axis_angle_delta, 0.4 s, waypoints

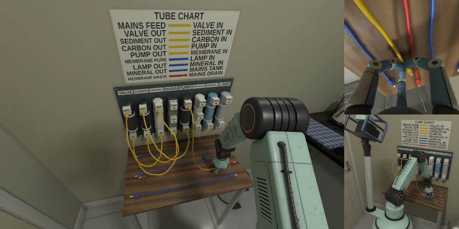R 458 -143 815, 10 -13 -99, 69 -70 16, 1, tips 0 -2 133, 11 8 133, -8 5 132. Base. Head -8 36. Camera 59 198 1547, 80 -11 -59, -14 -99 0

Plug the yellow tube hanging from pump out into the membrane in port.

position: -0.9 -2.1 -0.8; rotation: 0.03 0.02 1.00 0.3; gripper: 0.5; thumb: 0.0 1.4 -1.3; index: -2.0 -1.4 -1.7; middle: 1.5 -0.9 -1.5
base: 0.0 0.0 0.0
head: 0.1 0.1
